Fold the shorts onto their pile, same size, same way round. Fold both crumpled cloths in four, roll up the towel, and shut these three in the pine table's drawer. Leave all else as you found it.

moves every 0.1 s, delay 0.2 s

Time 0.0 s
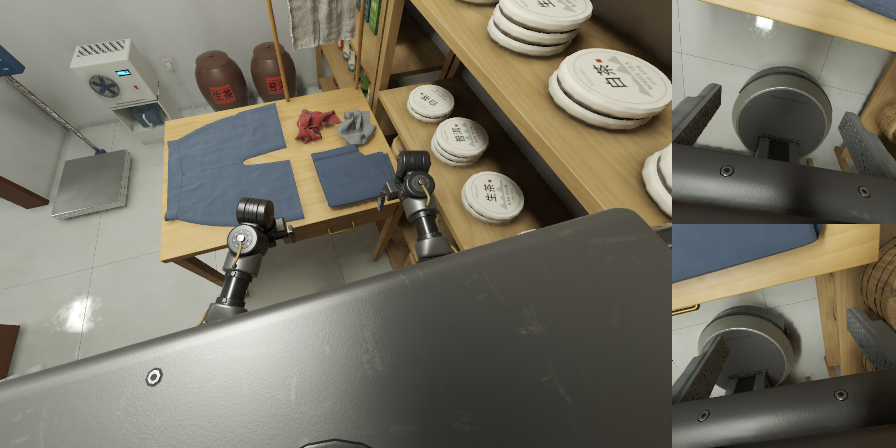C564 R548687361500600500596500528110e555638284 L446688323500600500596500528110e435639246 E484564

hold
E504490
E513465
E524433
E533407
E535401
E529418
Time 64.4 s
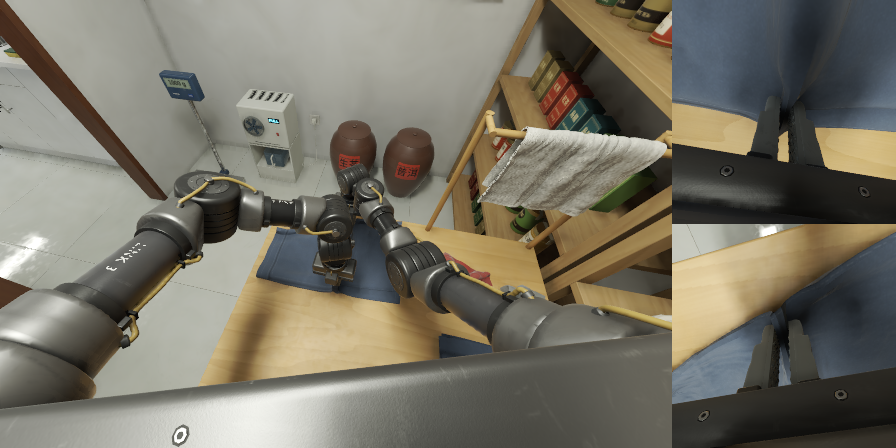C554 R507677378500600500597500477010e537618306 L495677323500600500597500477010e440583319 E494554

R500483500 L499484500
R500487500 L499488500
R500491500 L500492501
L500496500
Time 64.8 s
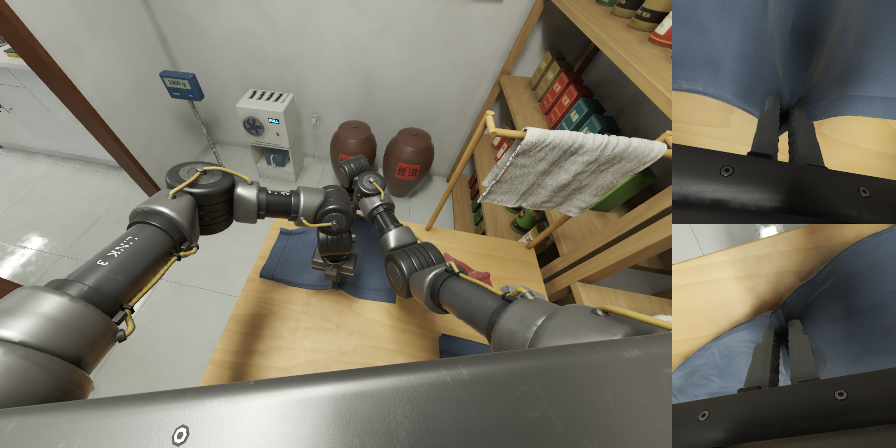C555 R507670377500600500597500477010e536618305 L494670323500600500597500477010e439579320 E494554

hold
R501500500
hold
hold
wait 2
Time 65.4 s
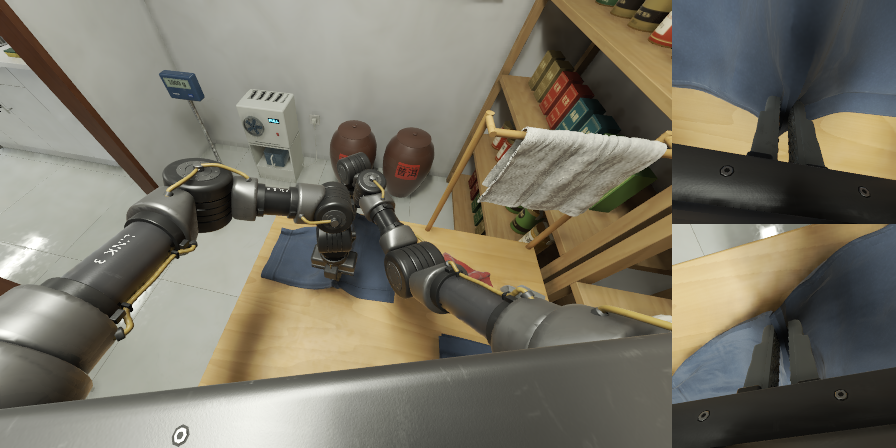C555 R507669378500600500597500477010e536618305 L494668323500600500597500477010e438578320 E494554

hold
R500499500 L500499500
R500493500e500493501 L500493500e501491501
R500485500e500485501 L500485500e501482501
R500475500e499477501 L501476499e500475501
R500470499e499475500 L500471499e499473501
R499470499e499475500 L500470499e499473501
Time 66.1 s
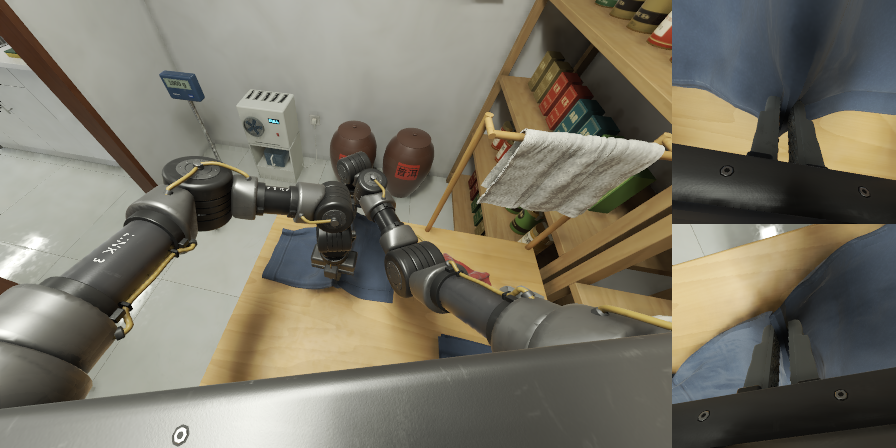C555 R508668377500600500597500477010e536617305 L494668323500600500597500477010e439577320 E494554

R499474500e499475500 L499473500e499474501
R500476500e500475501 L500476500e500476500
R501476500e500475501 L500476500e500476500
R501477500e500476500 L501477500e500477500
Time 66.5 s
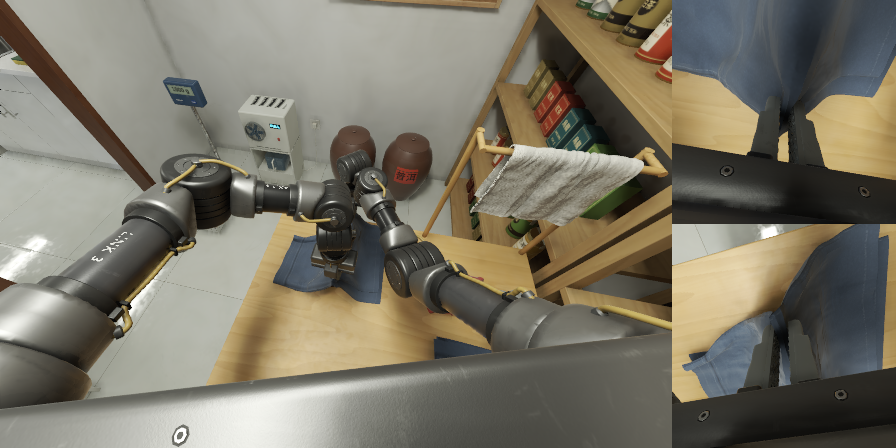C554 R507667378500600500597500477010e536617306 L494666323500600500597500477010e438576321 E494554

R500483500e500477500 L500483499e501481499
hold
hold
hold
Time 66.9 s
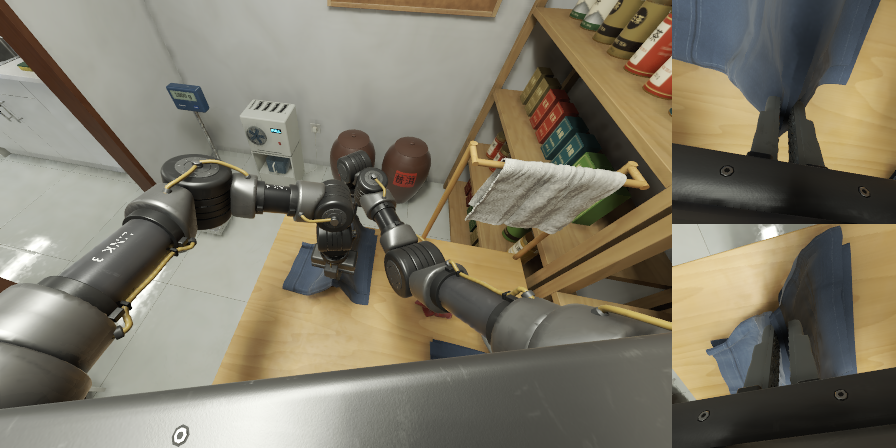C555 R507668378500600500597500477010e536617306 L495667323500600500597500477010e438576321 E494554

hold
hold
hold
hold
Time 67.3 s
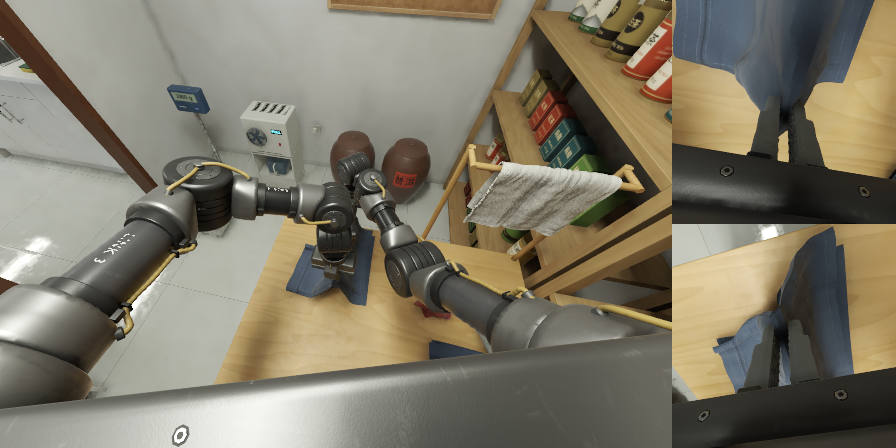C555 R507669377500600500597500477010e536617305 L494668323500600500597500477010e439577320 E494554

R500499499 L500499500
hold
hold
hold
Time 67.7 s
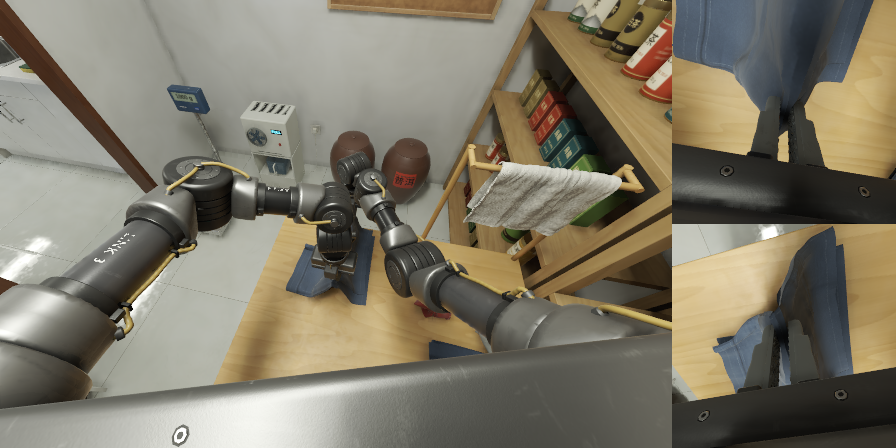C554 R507668378500600500597500477010e536617306 L494668323500600500597500477010e439577321 E494554

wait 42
R500499500
R500495500 L500496500
R500491500500501501500 L500491500500501501500e503487503
R500484500500501502500 L499484500501501502500e505478505
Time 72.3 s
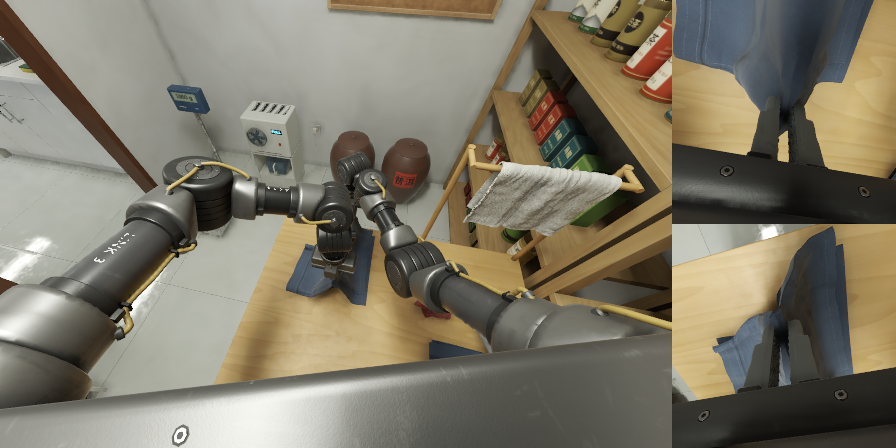C555 R507668377500600500597500477010e536618305 L494668323500600500597500477010e439577321 E494554

R501478500501502503500 L499478500501502503500e508472506
R501472499501502503500 L498473500501502504500e508470505
R501469499501503504500 L497469501501503504500e510465505
R501469500501503505500 L495469502501503505500e511464504
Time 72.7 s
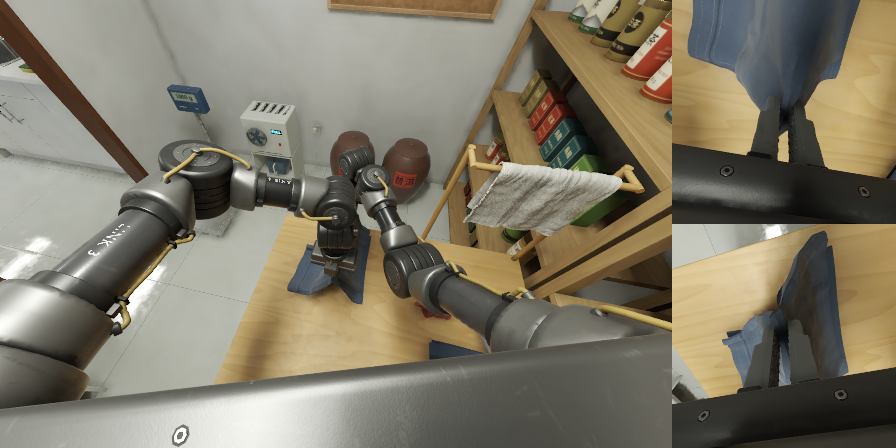C555 R508662378497600501597503475010e535618305 L494662323498600501597502475010e440570322 E494554

R502472500501504505500 L494472502502505505500e512466503
R503474501502507505500 L493474504502507506500e513465501
R505475501503510506500e498499499 L492476506503509507500e512468499
R506477501504511507500 L490477508503511507500e510471498
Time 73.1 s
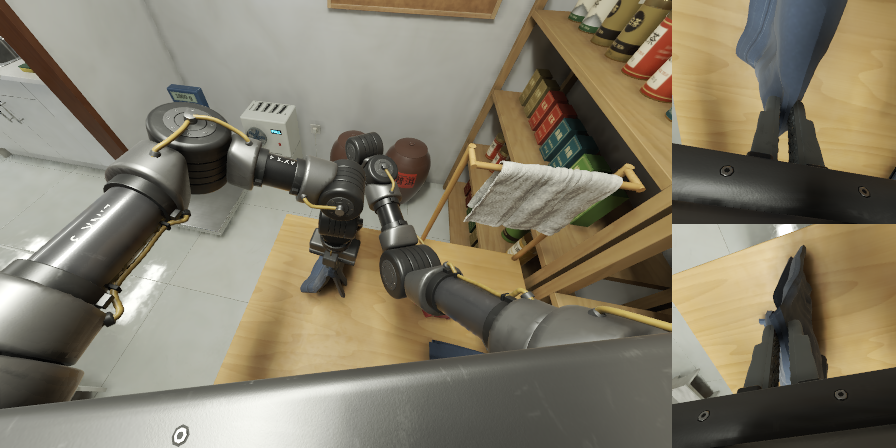C555 R508649378490599503595510470010e533617304 L492649324491599504595510469010e445554324 E494554

R507479501504511507500 L489479509504511507500e508472498
R507480502504511507500 L486479512504511507500e507468497
R508480503503511506500 L485481513504511507500e508470496
R508483502503511506500 L485483514503512507500e506476496
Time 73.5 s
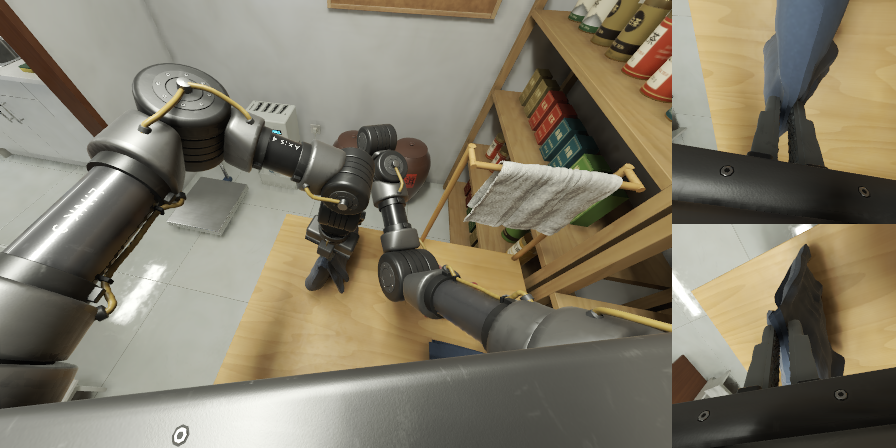C555 R511641378482598510588521457010e532619303 L488642328483598510588520457010e448543323 E494554

R508483502503512506500 L486483514503512507500e503482497
R508485501504512507500 L486484514504511507500
R507487501504511507500 L487486514504511507500
R506489500505511506500 L488488514505511507500
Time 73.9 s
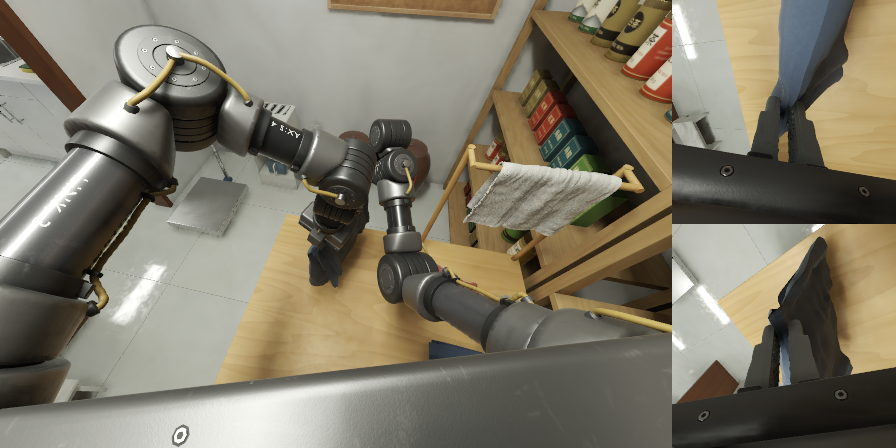C555 R513636379477596516580528447010e532619302 L483636333477596517580529447010e449536322 E494554

R505489500505511505500 L489489514506511506500
R505489500506511504500 L490489513506511505500
R505489500506511505500 L490489514506511504500
R504490499506511505500 L490489515506511504500
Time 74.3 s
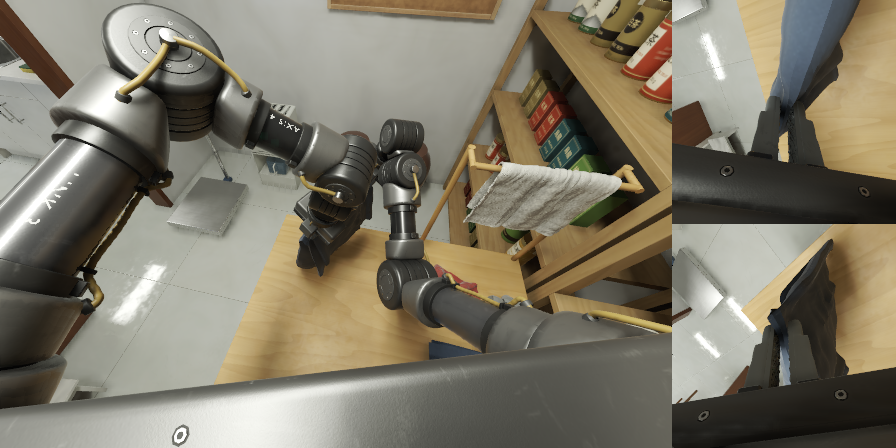C555 R516632379472592526569538438010e532621299 L478632338472592527569539438010e450532321 E494554

R504489499506511505500 L490490515506512505500
R504491499506511504500 L490490516507512505500
R505491499507512504500 L491491516507511505500
R505492499507512505500 L492492516507511504500
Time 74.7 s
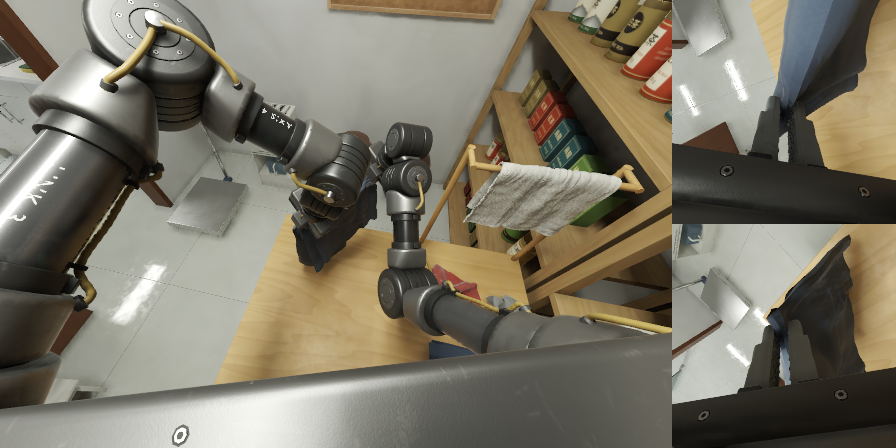C555 R518627379471588539555548432010e533625295 L474628345472587539555549432009e449528320 E494554

R504492498506511505500 L492493516506511505500
R503493498506511505500 L491493517506512505500
R503494497506511504500 L492494517506511505500e497494499
R503496497506510504500 L493495515506510504500e497495499
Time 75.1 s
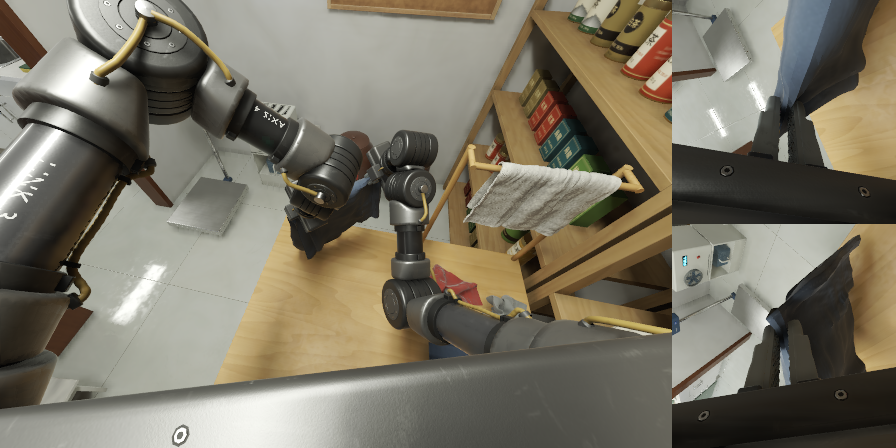C555 R519625379473583549543556429010e535628292 L471625350473583549543556429009e448526320 E494554

R502497497505508504500 L495496513505508503500e498496499
R502498498504506503500 L496498509504506502500
R501499499502504502500 L497498507502504502500
R500499499501502501500
